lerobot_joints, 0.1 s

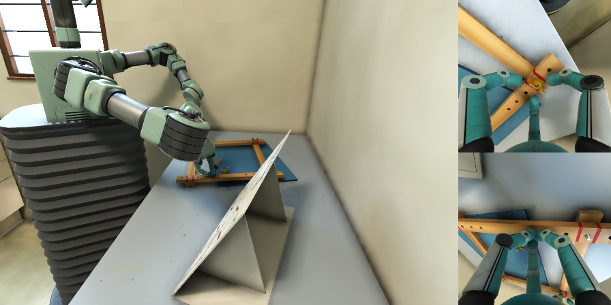R joints 68 56 -90 133 -159 98 106, 416 -236 44, 31 1 -95, -54 82 -17, 0, tips 0 -6 146, 2 4 145, -8 0 146. L joints 100 21 -128 105 -107 64 -156, 459 108 32, 0 0 -100, -78 63 0, 42, tips 0 29 133, 26 -15 132, -24 -15 132. Torso joints 382. Base. Camera 131 -1026 500, 38 83 -41, 91 -40 1
{"right_j1.pos": 68.4, "right_j2.pos": 55.8, "right_j3.pos": -89.6, "right_j4.pos": 133.2, "right_j5.pos": -158.9, "right_j6.pos": 98.2, "right_j7.pos": 105.5, "right_grip.pos": 0, "right_thumb_x.pos": 0.0, "right_thumb_y.pos": -6.3, "right_thumb_z.pos": 145.9, "right_index_x.pos": 2.0, "right_index_y.pos": 3.8, "right_index_z.pos": 144.9, "right_middle_x.pos": -7.6, "right_middle_y.pos": 0.4, "right_middle_z.pos": 146.3, "left_j1.pos": 100.2, "left_j2.pos": 21.5, "left_j3.pos": -127.9, "left_j4.pos": 105.2, "left_j5.pos": -106.6, "left_j6.pos": 63.7, "left_j7.pos": -155.9, "left_grip.pos": 30, "left_thumb_x.pos": 0.0, "left_thumb_y.pos": 29.0, "left_thumb_z.pos": 132.9, "left_index_x.pos": 25.5, "left_index_y.pos": -15.1, "left_index_z.pos": 132.2, "left_middle_x.pos": -24.5, "left_middle_y.pos": -14.8, "left_middle_z.pos": 132.2, "t1.pos": 382.0, "forward.pos": 0.0, "left.pos": 0.0, "turn_left.pos": 0.0}

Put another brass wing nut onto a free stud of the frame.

{"right_j1.pos": 68.1, "right_j2.pos": 55.7, "right_j3.pos": -89.8, "right_j4.pos": 132.9, "right_j5.pos": -158.9, "right_j6.pos": 98.0, "right_j7.pos": 105.5, "right_grip.pos": 22, "right_thumb_x.pos": 0.0, "right_thumb_y.pos": 16.5, "right_thumb_z.pos": 130.0, "right_index_x.pos": -23.3, "right_index_y.pos": -13.5, "right_index_z.pos": 122.1, "right_middle_x.pos": 23.7, "right_middle_y.pos": -14.2, "right_middle_z.pos": 120.4, "left_j1.pos": 97.8, "left_j2.pos": 23.0, "left_j3.pos": -124.5, "left_j4.pos": 105.0, "left_j5.pos": -109.8, "left_j6.pos": 67.7, "left_j7.pos": -121.3, "left_grip.pos": 30, "left_thumb_x.pos": 0.0, "left_thumb_y.pos": 29.0, "left_thumb_z.pos": 132.9, "left_index_x.pos": 25.0, "left_index_y.pos": -15.0, "left_index_z.pos": 132.3, "left_middle_x.pos": -24.6, "left_middle_y.pos": -14.8, "left_middle_z.pos": 132.1, "t1.pos": 381.9, "forward.pos": -0.1, "left.pos": 0.0, "turn_left.pos": 0.0}
